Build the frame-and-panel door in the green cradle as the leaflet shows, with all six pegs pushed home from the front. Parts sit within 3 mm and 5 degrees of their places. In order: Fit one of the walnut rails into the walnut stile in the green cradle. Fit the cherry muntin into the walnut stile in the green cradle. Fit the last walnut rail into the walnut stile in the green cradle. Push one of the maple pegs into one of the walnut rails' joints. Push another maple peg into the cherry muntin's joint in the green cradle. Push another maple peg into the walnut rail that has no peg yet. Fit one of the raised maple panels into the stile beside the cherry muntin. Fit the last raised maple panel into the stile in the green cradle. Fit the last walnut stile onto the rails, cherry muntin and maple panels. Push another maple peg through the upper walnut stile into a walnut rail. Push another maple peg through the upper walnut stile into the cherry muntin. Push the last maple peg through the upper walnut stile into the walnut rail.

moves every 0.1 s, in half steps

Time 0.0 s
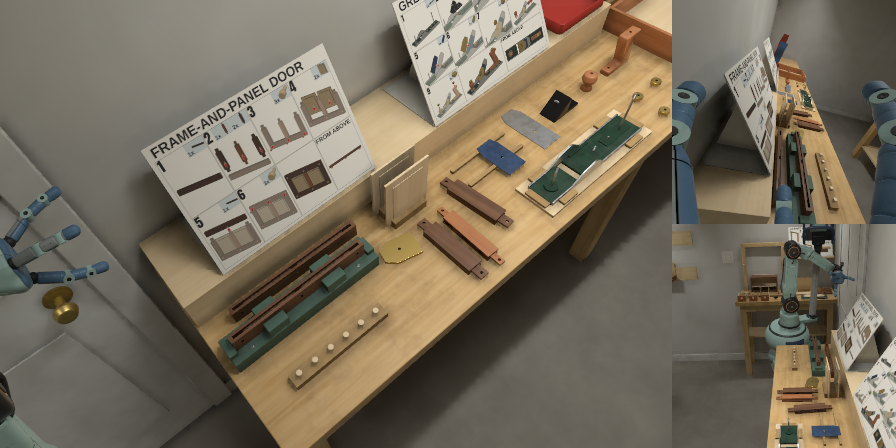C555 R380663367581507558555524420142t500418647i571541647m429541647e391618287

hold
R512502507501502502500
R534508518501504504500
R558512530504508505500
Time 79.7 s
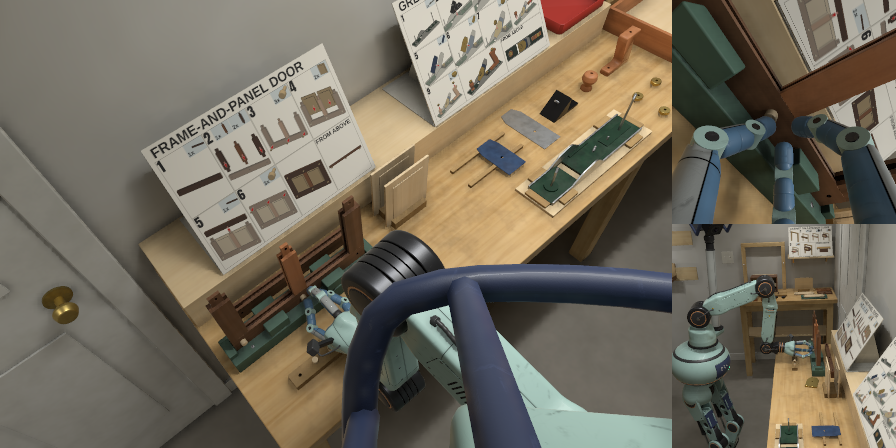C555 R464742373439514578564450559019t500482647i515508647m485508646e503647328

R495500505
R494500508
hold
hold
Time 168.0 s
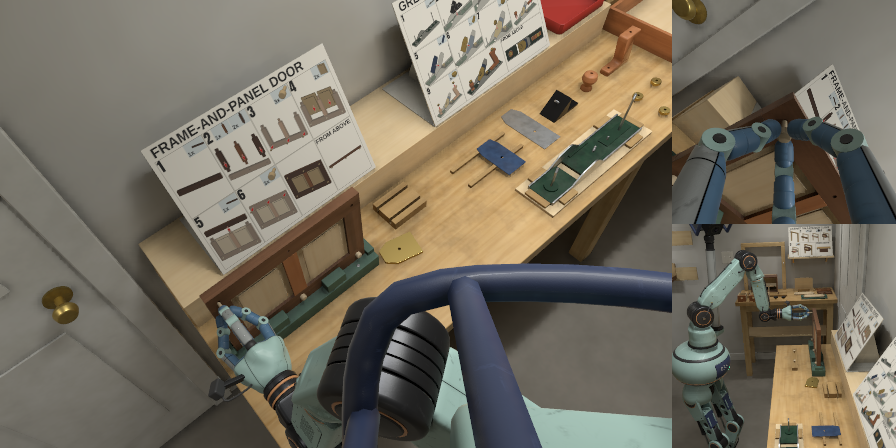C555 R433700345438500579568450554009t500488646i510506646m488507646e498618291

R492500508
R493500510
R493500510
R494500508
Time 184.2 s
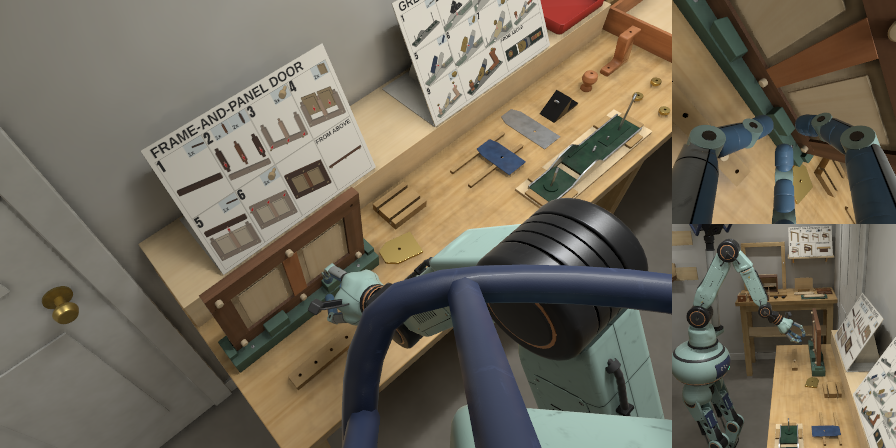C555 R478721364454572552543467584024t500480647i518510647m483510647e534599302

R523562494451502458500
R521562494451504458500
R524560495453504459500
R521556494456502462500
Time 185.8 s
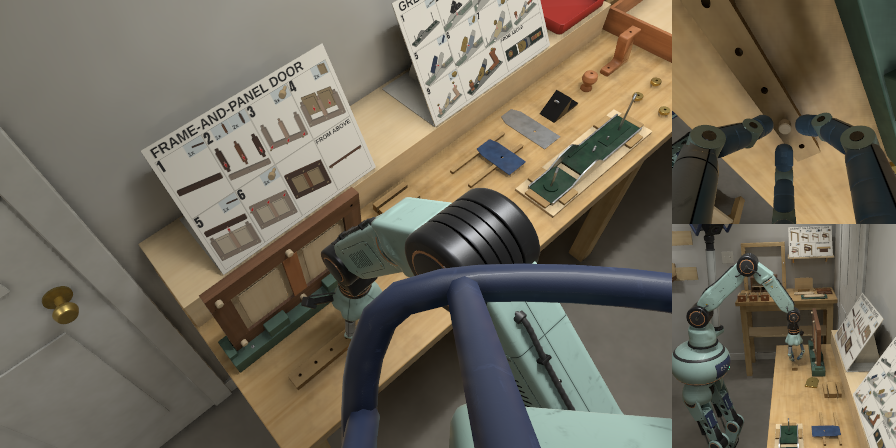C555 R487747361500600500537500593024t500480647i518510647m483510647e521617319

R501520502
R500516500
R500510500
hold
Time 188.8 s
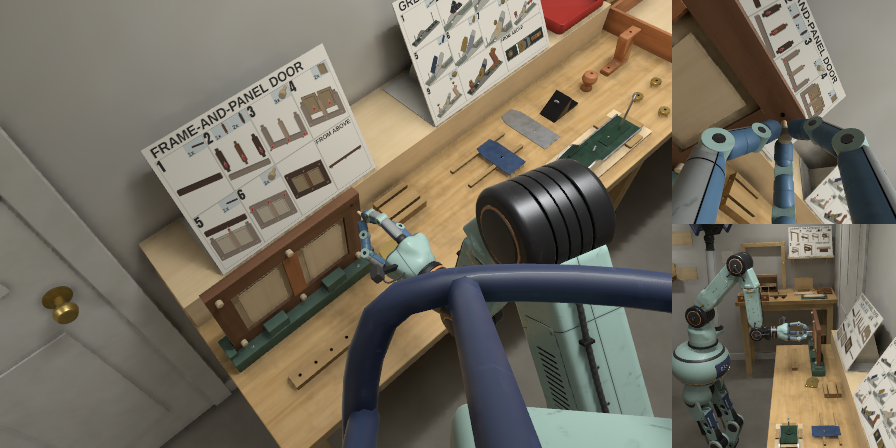C555 R494699389438501579568450554008t500489646i511506646m489506646e539613325

R495504505
hold
hold
hold
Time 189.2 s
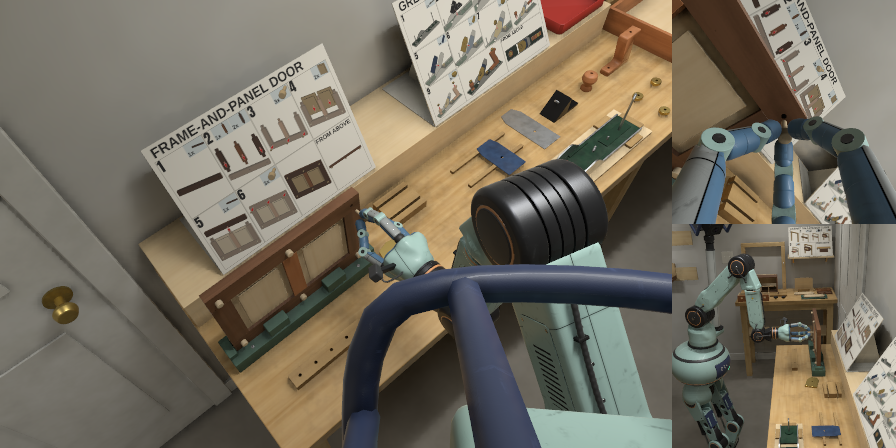C555 R494699389438500579568450553008t500489646i511506646m489506646e539614326

R497502505500502500500
R494502508500504500500
R492500508
R491500507498504499500
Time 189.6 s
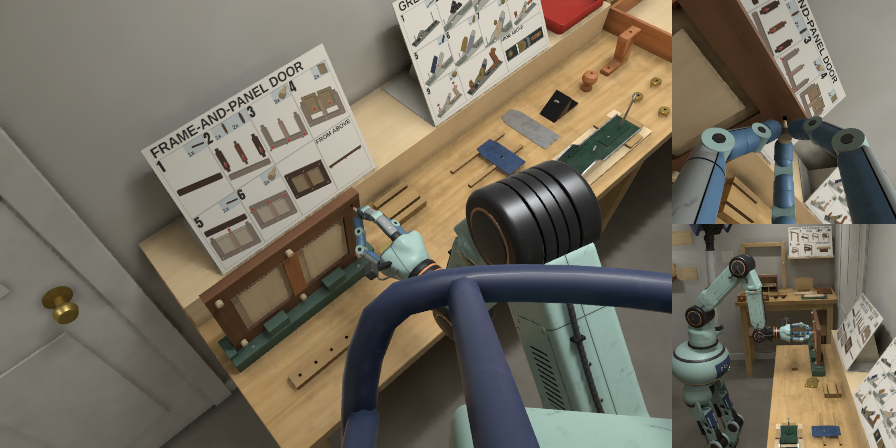C555 R492700391440500580569450552008t500489646i511506646m489506646e537615326

R492502508
R494502510
R494502510
R494500510
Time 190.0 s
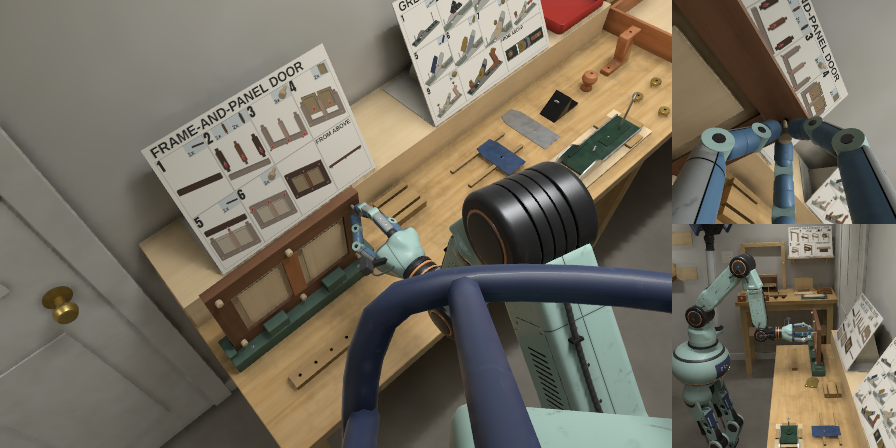C555 R491700393441501581570450552008t500489646i511506646m489506646e536615326

R492500508
R492500508
R492500508
R493500510
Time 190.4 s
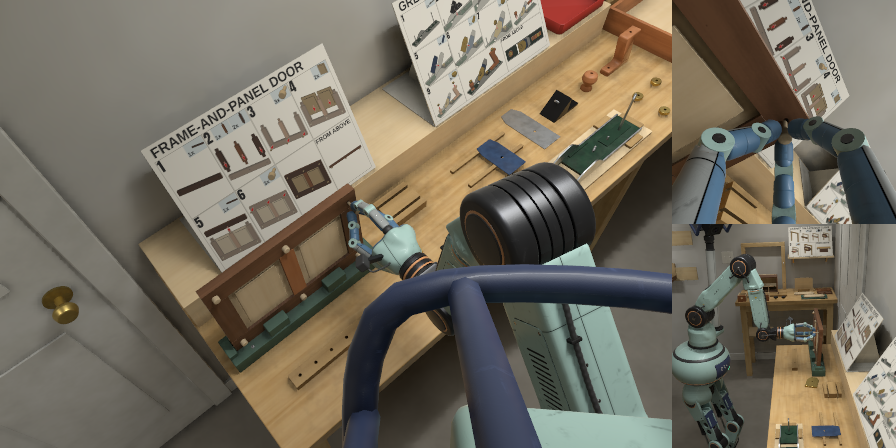C555 R490700395441501581570450552008t500489645i511506646m489506646e536615326

R494500508
R500500500t500505498i491496495m508495495
Ri490496495
hold
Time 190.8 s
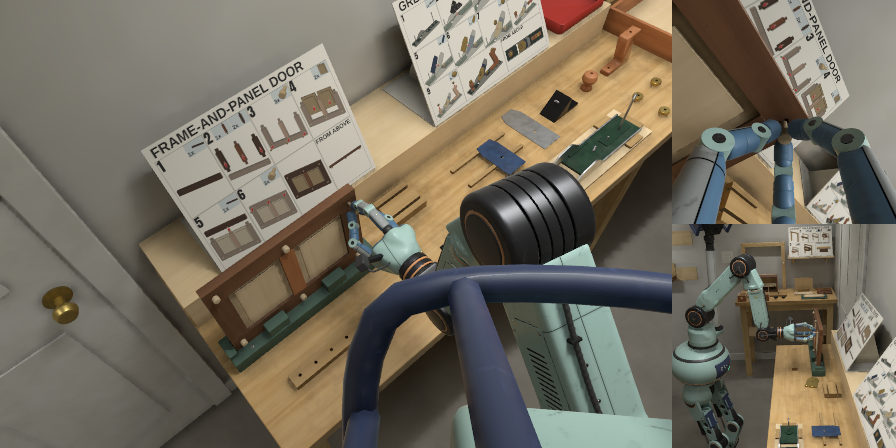C555 R490700394441501581570450552008t500488646i511506646m489506645e536615326

Rt500506497
hold
hold
R501500498t500507497i490495495m510495495
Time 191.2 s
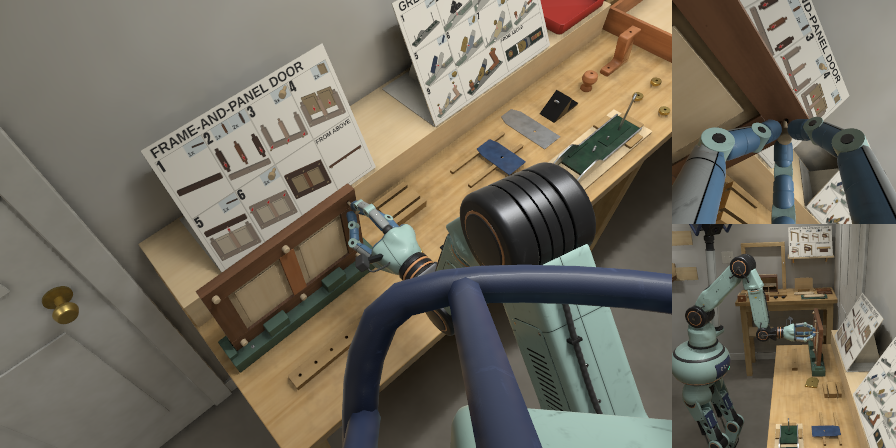C555 R490700394441501581570450552008t500489645i511507646m489506645e536615326

R505500495
R509500489i489495494
R511500487i490495494
R511500487
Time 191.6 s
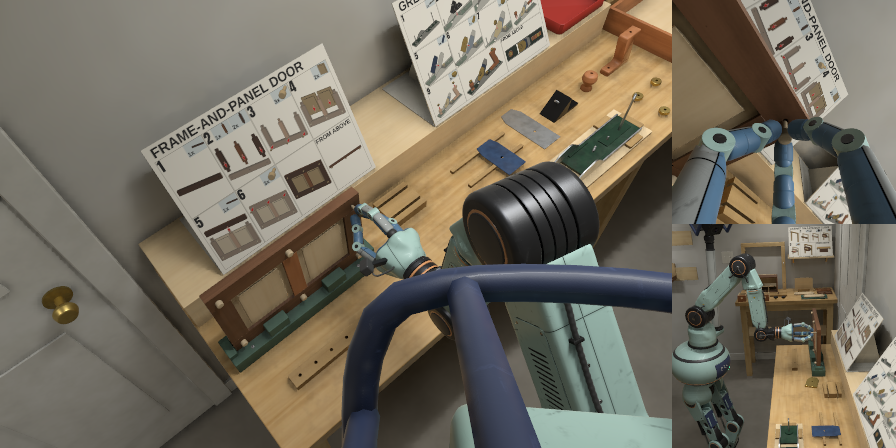C555 R492700392441501581570450552008t500489646i511506646m489506646e536615325

R507500490t500506497i491495495m509495495
R506500492
R505500495t500505498i491496496
hold
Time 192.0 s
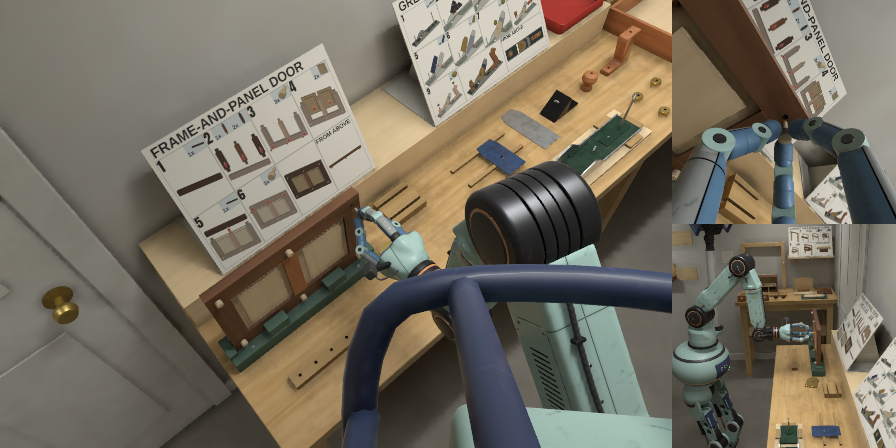C555 R493700390441501581569450552008t500489646i511506646m489506646e537614325

hold
Ri492496496
Rm508496496
Rt500504498i493497497m507496497
R497498503500498500500m507497497
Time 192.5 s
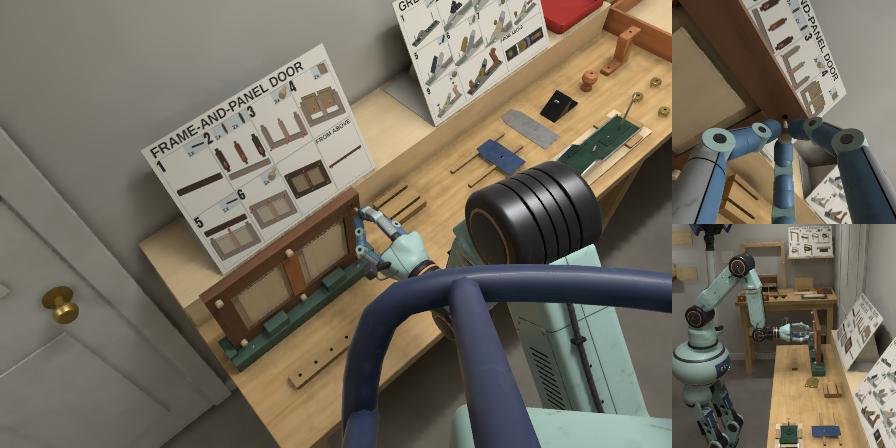C555 R493700390441501581569450552009t500488646i511507646m489506646e537614325

R494498508500494500500
R494498510500494500500i494497497m506497497
R496500509t500503499
R494502510i495498497m505497497
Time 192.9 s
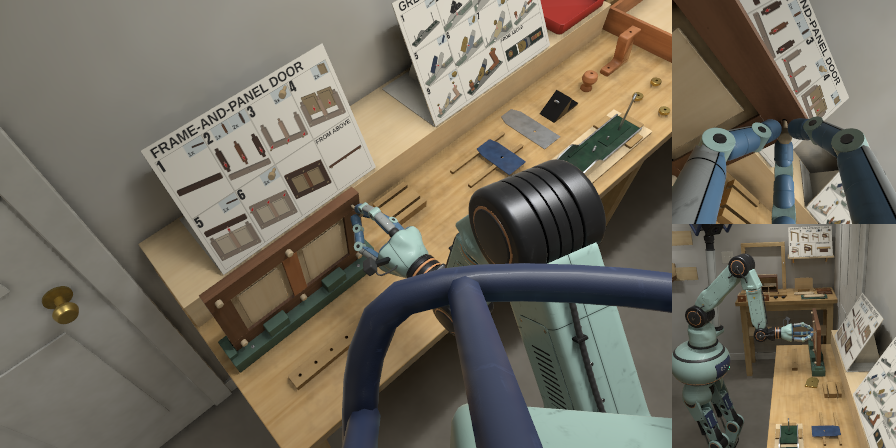C555 R492700392438501579568450554009t500488646i511507646m489506646e538614326

R493502510
R492500508i495498498
R494500508i495498498m505498498
R494500508
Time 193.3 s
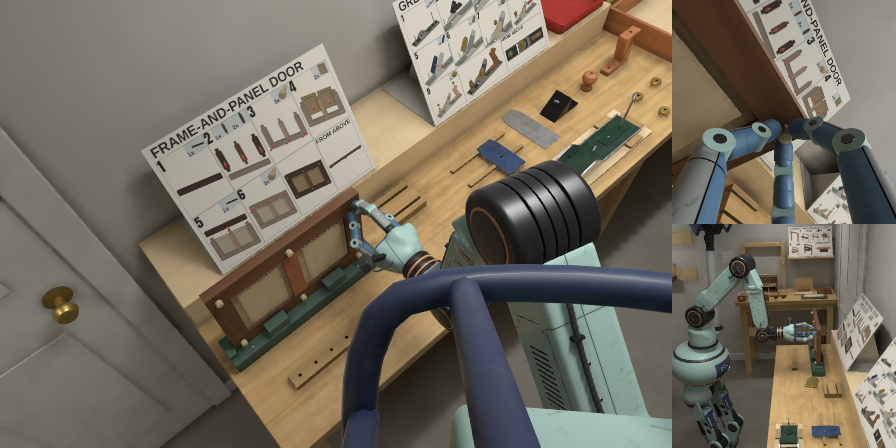C555 R490700394438501579568450554009t500488646i511507646m489506646e537615326

R494500510
R494500508
hold
Rt500502499m504498498
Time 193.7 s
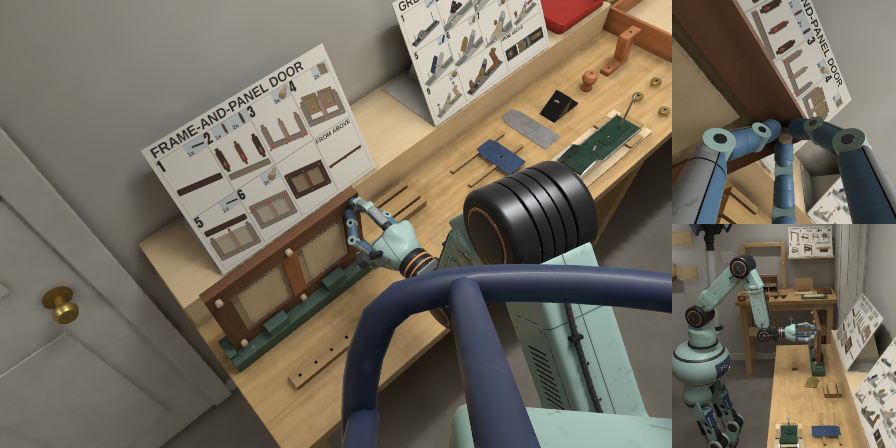C555 R489700396438501579568450554009t500488646i511507646m489506646e537615326

R500500500i496498498
hold
Rt500501500i497499499m502498499
Ri499500500m501500500
Rt500499500i501501500m499501500
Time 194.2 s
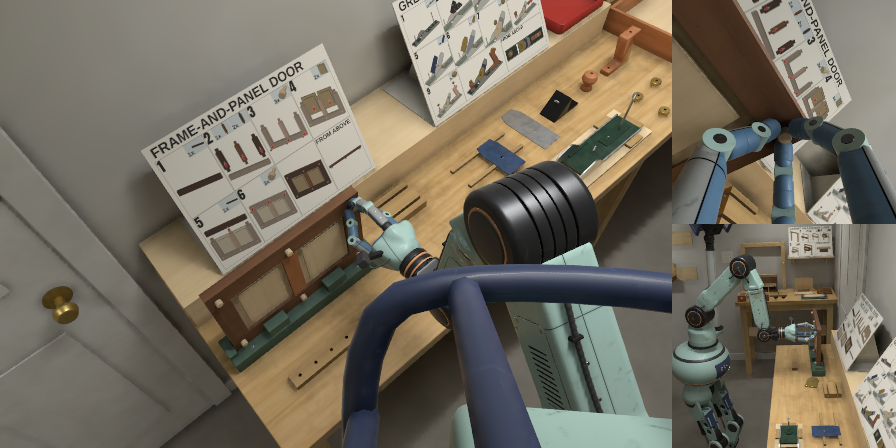C555 R489700396438501579568450554010t500488647i512507647m488506646e537615326

Rt500496500i503502500m497502500
Ri503502500
Rt500497500i502501500
hold
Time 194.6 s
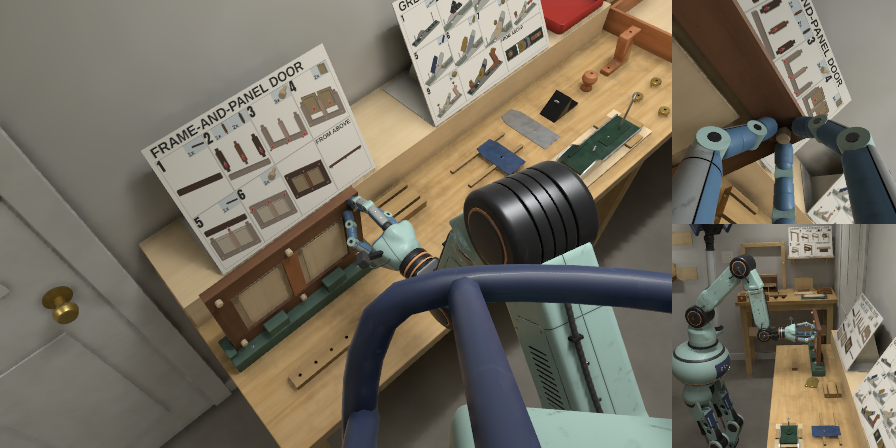C555 R489700396438501579568450554017t500484647i515509647m485508646e537615326

hold
hold
R500502500
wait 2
R502500499
R506500492
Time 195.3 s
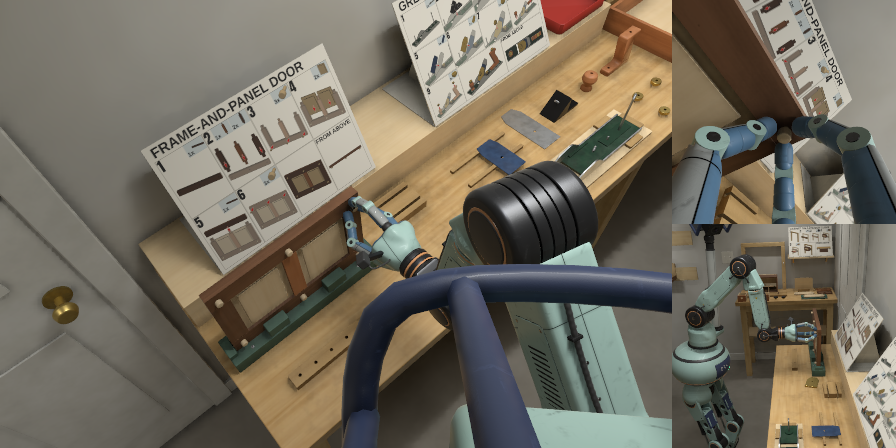C555 R489700396438501579568450554018t500484647i515509647m485508646e537616327

R510500485
R514498482t500499500
R509496481
R495492483t500499500i501500500
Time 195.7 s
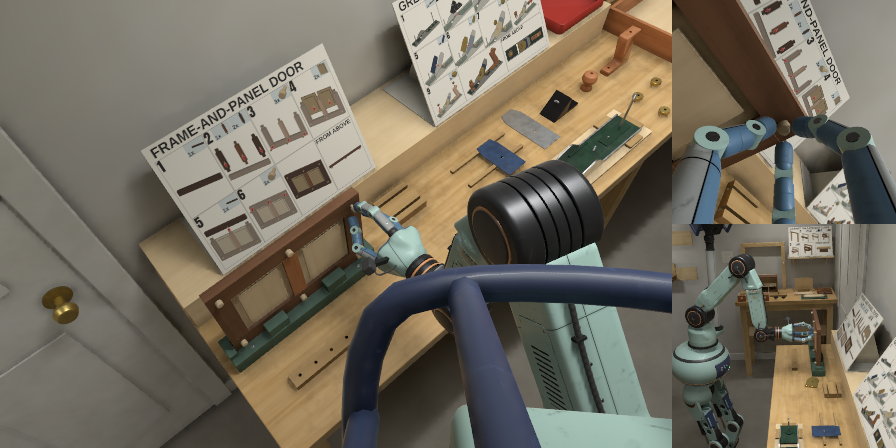C555 R491700392438501579568450554018t500483647i515509647m485508646e538614326

R484488488t500499500m499501500
R482490497
R486494502
hold
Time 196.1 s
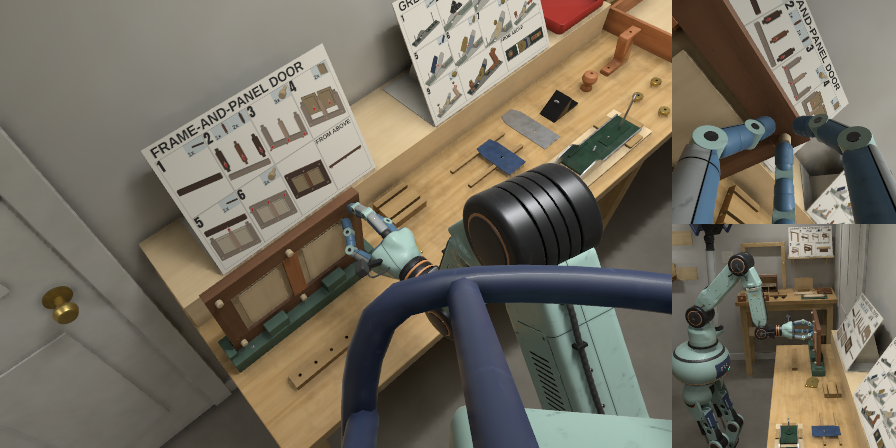C555 R488698391438501579568450554020t500482647i515509647m485509646e536613323

R499498502
R497500505
R494500508
hold
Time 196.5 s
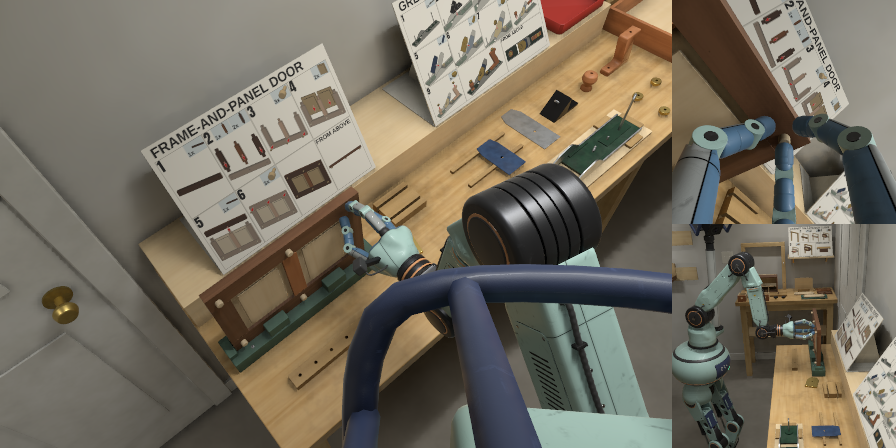C555 R487697392438501579568450554020t500482647i516509647m484509646e536613323

hold
hold
R512496482499498498500t500491500i507504500m493504500
R521492463497494497500t500480500i518510500m482510500
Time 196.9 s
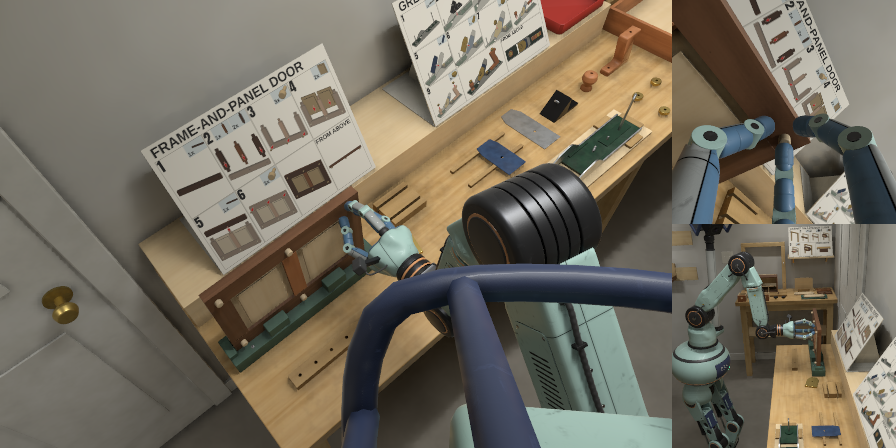C555 R488697390438502578567450554023t500480647i517510647m483510646e536612323

R512488445491480490500t500475500i522513500m478513500
R494488433484466481500
R479488423481454476500m491505500
R469488417478448473500
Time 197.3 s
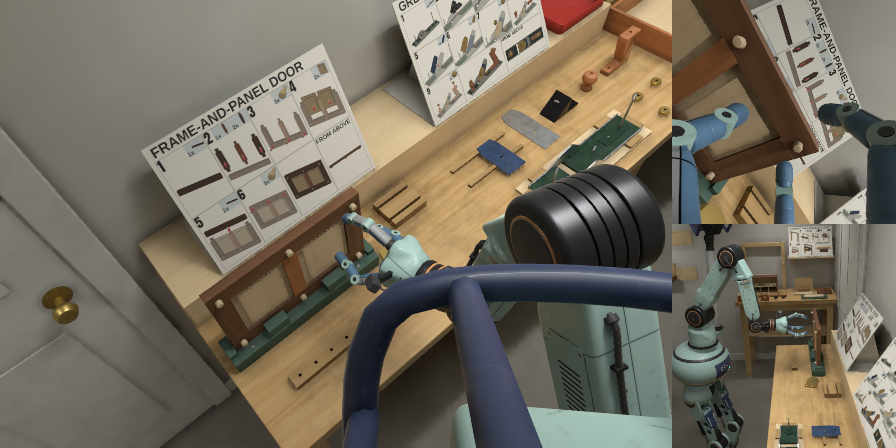C555 R487695376423517562547449572072t500456647i538522647m462522647e544602313

R465492418479448469500
R463492421483452467500
R466494431486458471500
R471496442489466476500
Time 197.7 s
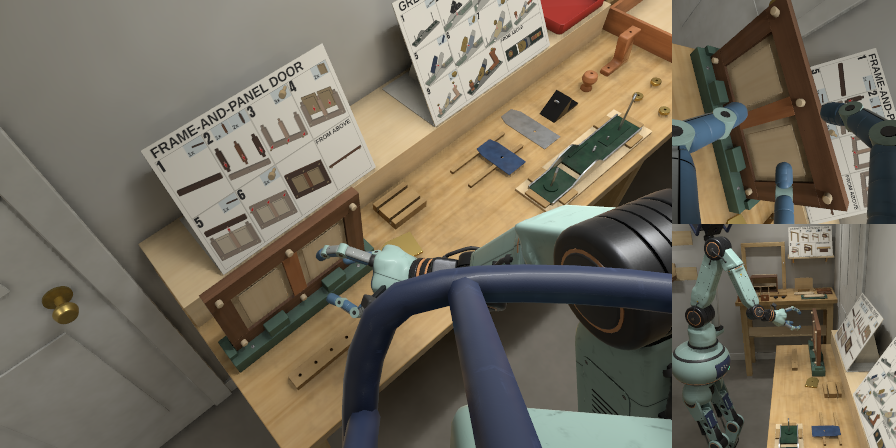C555 R479694359414540531510453588074t500455647i539522647m461522647e549594299

R480498458493474481500
R486498471494482487500
R494500485
R499500496499496498500
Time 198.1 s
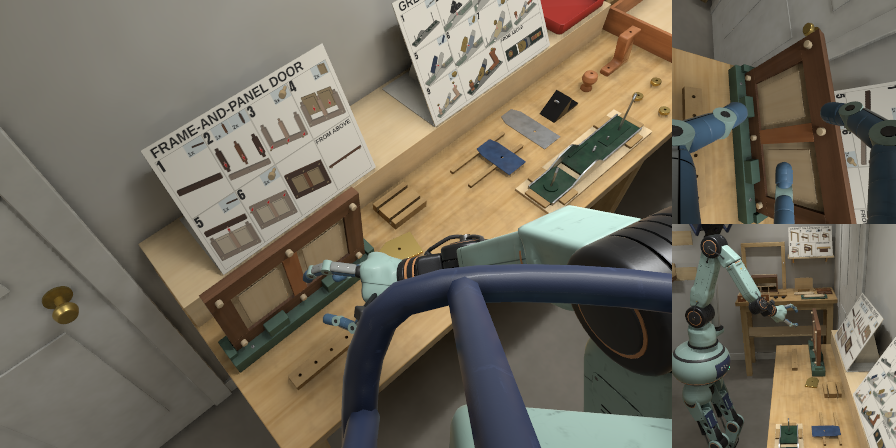C555 R476694352415550518494456590074t500455647i539522647m461522647e550592295

R500500500
hold
hold
hold
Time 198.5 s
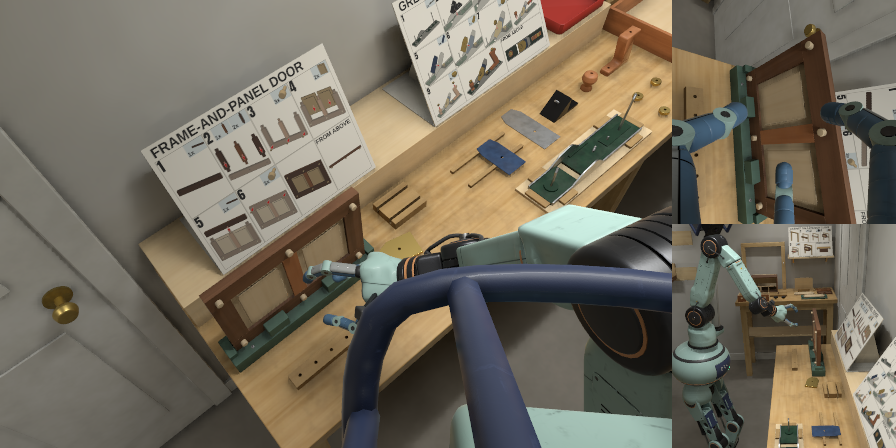C555 R476694352415550518493456590074t500455647i539522647m461522647e550592295

hold
hold
hold
hold
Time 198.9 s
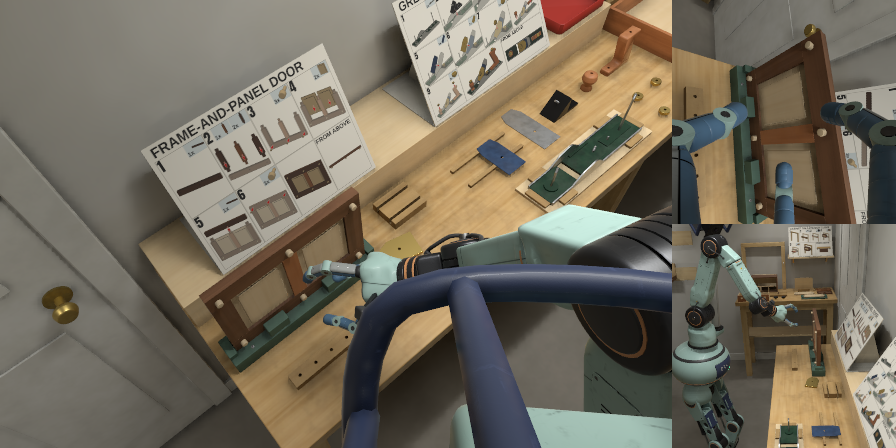C555 R476694352415550518493456590074t500455647i539522647m461522647e550592295

hold
hold
hold
hold
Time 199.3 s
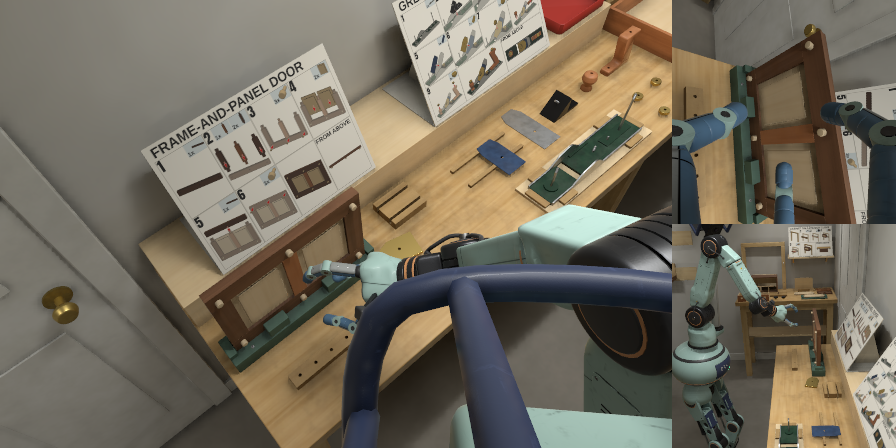C555 R476694352415550518493456590074t500455647i539522647m461522647e550592295

done
